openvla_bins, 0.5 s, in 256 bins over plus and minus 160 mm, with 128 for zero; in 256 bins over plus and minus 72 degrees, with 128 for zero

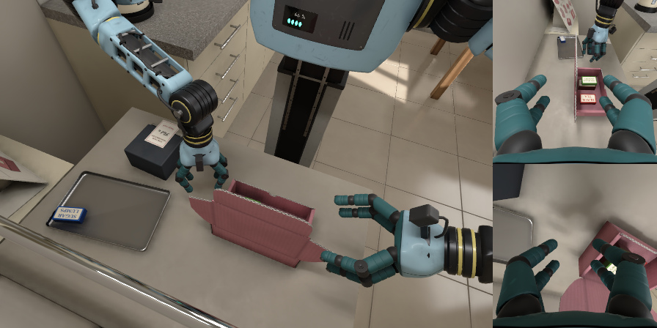R -103 40 660, -3 69 73, 99 -6 11, 49, tips 19 -32 131, 19 33 131, -19 33 131, -19 -33 132. L 146 109 429, -83 -1 57, 37 -76 53, 80, tips 19 48 131, 19 -48 131, -19 -48 131, -19 48 131. Base. Camera 666, 5 -58 -81

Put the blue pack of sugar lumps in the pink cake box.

43 131 119 125 165 182 104 128 129 128 128 128 128 128 128 128 128 128 128 128 128 128 128 128 128 183 128 128 128 128 128 128 128 128 128 128 128 128 128 128 128
